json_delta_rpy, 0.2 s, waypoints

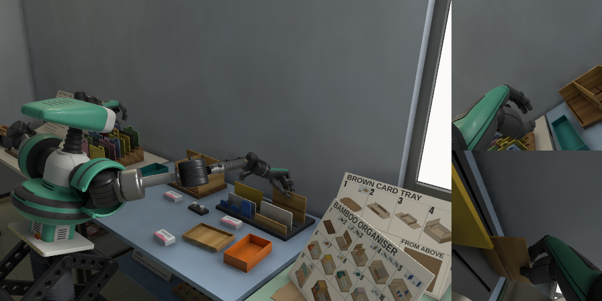R 757 -511 878, 4 -72 -70, 100 1 5, 1, tips 15 38 125, 25 54 126, 6 55 125, -10 42 56, -22 42 51. L 496 269 1097, 49 1 -87, -87 0 -49, 19, tips 15 -30 125, 23 -63 126, 7 -64 125, -10 -41 65, -22 -39 60. Base. Camera -561 -1324 1605, 71 62 -33, 67 -75 1

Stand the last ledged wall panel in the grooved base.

{"right": {"position": {"x": -1.6, "y": -0.5, "z": 14.5}, "grip": 0.00, "thumb": {"thumb_x": 1.9, "thumb_y": 16.1, "thumb_z": -5.7}, "index": {"index_x": -3.1, "index_y": -11.0, "index_z": -4.1}, "middle": {"middle_x": -0.4, "middle_y": -5.8, "middle_z": -2.8}, "ring": {"ring_x": -0.1, "ring_y": 0.2, "ring_z": -0.1}, "little": {"little_x": 0.3, "little_y": 0.0, "little_z": -0.1}}, "left": {"position": {"x": -0.2, "y": 0.1, "z": 0.1}, "thumb": {"thumb_x": 0.2, "thumb_y": -0.1, "thumb_z": 0.0}, "index": {"index_x": 0.0, "index_y": -0.3, "index_z": -0.6}, "middle": {"middle_x": 0.0, "middle_y": -0.4, "middle_z": -0.1}, "ring": {"ring_x": 0.0, "ring_y": 0.0, "ring_z": 0.1}, "little": {"little_x": 0.2, "little_y": 0.1, "little_z": 0.0}}}
